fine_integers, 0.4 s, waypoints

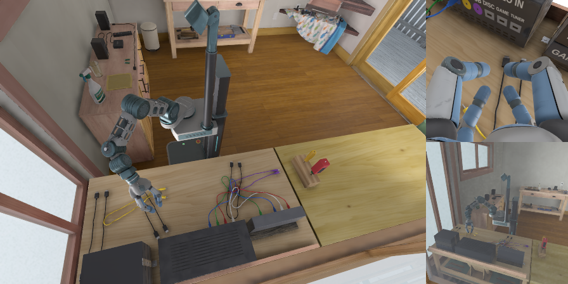R 320 625 116, -39 64 -66, 85 -3 -53, 37, tips 0 -28 158, 28 0 158, 0 28 158, -28 0 158. Base. Camera 180 956 1083, -20 -54 -82, -96 26 7
32037,62543,11634,-18011,-14162,-1226,3664,0,-2791,15782,2777,0,15759,0,2772,15761,-2810,0,15797,0,0,0

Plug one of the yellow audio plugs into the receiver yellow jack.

28694,55555,8071,-14398,-18033,1166,3653,0,-2713,15785,2789,0,15755,0,2700,15737,-2820,0,15792,-7,0,-8
